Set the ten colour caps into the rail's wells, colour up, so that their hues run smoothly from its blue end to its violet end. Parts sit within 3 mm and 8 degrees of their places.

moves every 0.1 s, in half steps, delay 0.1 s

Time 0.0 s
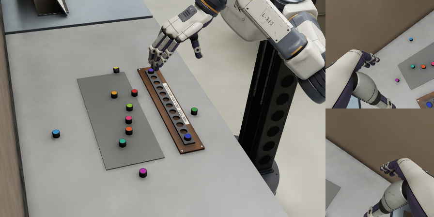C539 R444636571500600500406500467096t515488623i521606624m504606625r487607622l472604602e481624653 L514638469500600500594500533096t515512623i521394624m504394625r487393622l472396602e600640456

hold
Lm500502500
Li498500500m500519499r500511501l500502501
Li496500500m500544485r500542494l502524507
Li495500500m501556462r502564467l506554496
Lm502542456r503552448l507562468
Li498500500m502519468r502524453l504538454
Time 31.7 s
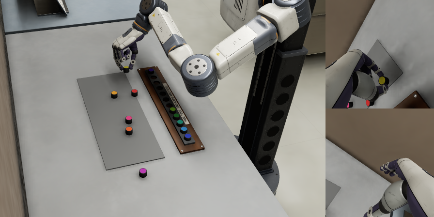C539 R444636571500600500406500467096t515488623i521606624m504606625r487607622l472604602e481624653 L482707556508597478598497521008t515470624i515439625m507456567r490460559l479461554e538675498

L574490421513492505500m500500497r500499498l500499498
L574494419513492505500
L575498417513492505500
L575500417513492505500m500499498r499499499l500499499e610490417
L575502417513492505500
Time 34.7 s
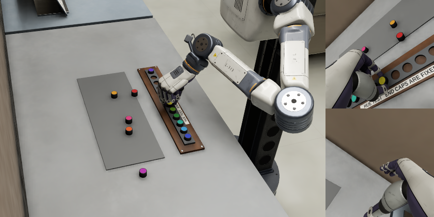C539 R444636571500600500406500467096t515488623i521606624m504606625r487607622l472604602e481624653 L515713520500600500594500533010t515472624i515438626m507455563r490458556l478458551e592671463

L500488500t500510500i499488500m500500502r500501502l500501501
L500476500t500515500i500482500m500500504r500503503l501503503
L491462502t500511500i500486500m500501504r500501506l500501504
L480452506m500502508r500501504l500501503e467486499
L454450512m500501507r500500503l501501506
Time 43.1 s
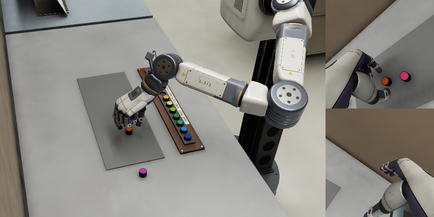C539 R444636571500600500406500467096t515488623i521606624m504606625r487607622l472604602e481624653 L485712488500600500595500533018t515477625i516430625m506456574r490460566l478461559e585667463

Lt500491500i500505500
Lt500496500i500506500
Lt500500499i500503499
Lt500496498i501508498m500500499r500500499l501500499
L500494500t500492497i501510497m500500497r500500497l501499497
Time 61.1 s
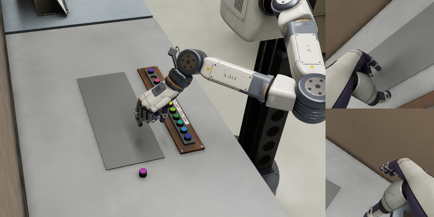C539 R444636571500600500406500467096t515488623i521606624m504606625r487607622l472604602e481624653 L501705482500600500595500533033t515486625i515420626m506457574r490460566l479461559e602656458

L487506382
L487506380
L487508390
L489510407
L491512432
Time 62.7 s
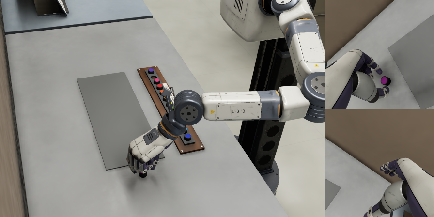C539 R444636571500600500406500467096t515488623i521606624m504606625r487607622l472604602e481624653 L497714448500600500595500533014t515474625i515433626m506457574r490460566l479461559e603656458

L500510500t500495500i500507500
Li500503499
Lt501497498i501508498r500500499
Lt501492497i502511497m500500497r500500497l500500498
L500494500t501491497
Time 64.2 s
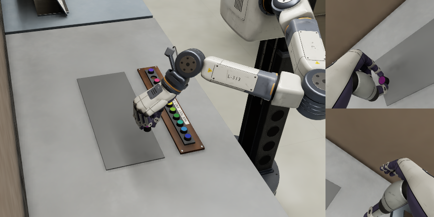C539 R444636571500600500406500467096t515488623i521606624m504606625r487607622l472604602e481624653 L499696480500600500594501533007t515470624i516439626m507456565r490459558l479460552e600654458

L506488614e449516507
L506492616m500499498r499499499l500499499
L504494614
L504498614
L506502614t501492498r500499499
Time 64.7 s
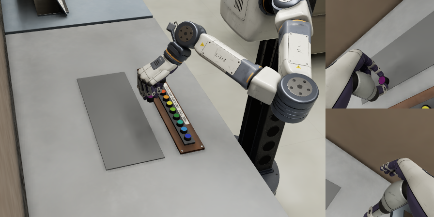C539 R444636571500600500406500467096t515488623i521606624m504606625r487607622l472604602e481624653 L500694509500600500594500533008t515470624i516439626m507455563r490458557l478458551e584660461

L506506616
L506510614e405534546
L506514616e403534553
L504520614e407538562
L505528612e413542572
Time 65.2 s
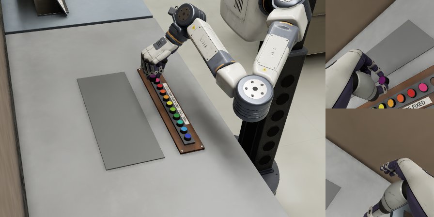C539 R444636571500600500406500467096t515488623i521606624m504606625r487607622l472604602e481624653 L502697538500600500594501533008t515470624i516439626m507455562r490458556l478458551e561669473

L506538606e425542575
L504546587
L503548564
L502540535
L503530515
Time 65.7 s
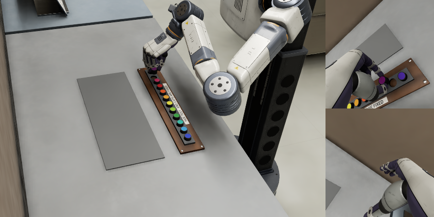C539 R444636571500600500406500467096t515488623i521606624m504606625r487607622l472604602e481624653 L503707557500600499594500533008t515470624i516439626m507455562r490458556l478458551e549679487

L501516504
L500506500
hold
hold
L498504500
L498508500
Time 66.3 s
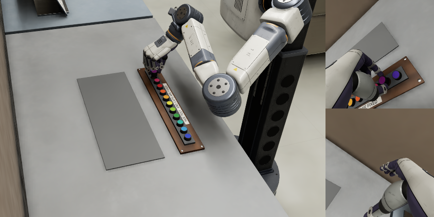C539 R444636571500600500406500467096t515488623i521606624m504606625r487607622l472604602e481624653 L503709558500600500595500533008t515470624i516439626m507455562r490458556l478458551e550680488

L499512498
L500512498
L500512500
L500512500
hold
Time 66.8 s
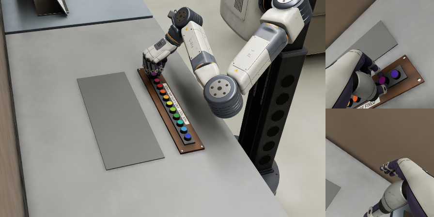C539 R444636571500600500406500467096t515488623i521606624m504606625r487607622l472604602e481624653 L502712557500600500595500533008t515470624i516439626m507455562r490458556l478458551e551681488

hold
hold
L500502502t500496499i500505499
Lt500501500i500501500
Lt500502500i500498500
L500498500t500504500i500496500
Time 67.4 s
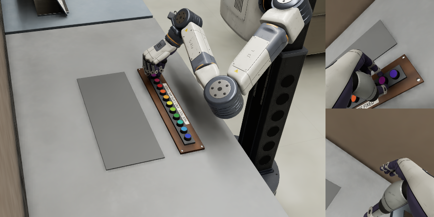C539 R444636571500600500406500467096t515488623i521606624m504606625r487607622l472604602e481624653 L502713558500600500595500533010t515472624i516438626m507455562r490458556l478458551e551681488

L500490500t500510500i500487499m500500502r500501502l500501501
L500476498t500519500i500478499m500501507r500503503l501503503
L501458496t500514500i500483499m500500507r500502506l501502505e486478497
L501442494m500500506r500501504e482472496
L505426487m500500505r500500503l500500502e478450487
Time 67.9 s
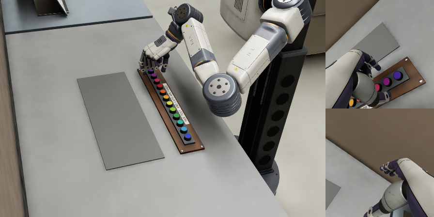C539 R444636571500600500406500467096t515488623i521606624m504606625r487607622l472604602e481624653 L503705557500600500595500533037t515489624i516417625m507456569r490460561l479461555e549678487

L507412477i499500500m499501504r500500502l500500502e476416470
L509406469r500500502e479382456
L512410466m500500502r500500502e495378452
L514424468r500500502l501500502e508396457
L510446476r500500502e514422468
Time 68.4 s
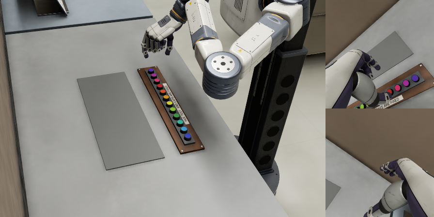C539 R444636571500600500406500467096t515488623i521606624m504606625r487607622l472604602e481624653 L505684550499600500595501533037t515489624i515417625m506456574r490460564l478461558e546653478

L506470485r500500502e510454482
Ll500500501
hold
hold
hold
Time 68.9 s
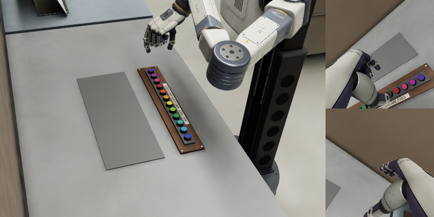C539 R444636571500600500406500467096t515488623i521606624m504606625r487607622l472604602e481623653 L506680548500600500595500533037t515489624i515417625m506456574r490460566l479461559e548647476

hold
hold
hold
hold
hold
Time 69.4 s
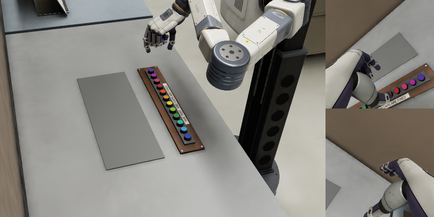C539 R444636571500600500406500467096t515488623i521606624m504606625r487607622l472604602e481623653 L506680548500600500595500533037t515489624i515417625m506456574r490460566l479461559e548647476

hold
hold
hold
hold
hold
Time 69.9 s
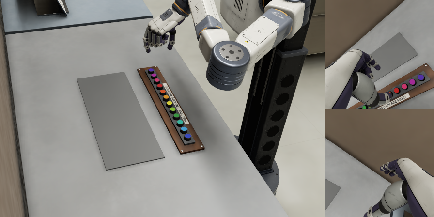C539 R444636571500600500406500467096t515488623i521606624m504606625r487607622l472604602e481623653 L506680548500600500595500533037t515489624i515417625m506456574r490460566l479461559e548647476

done
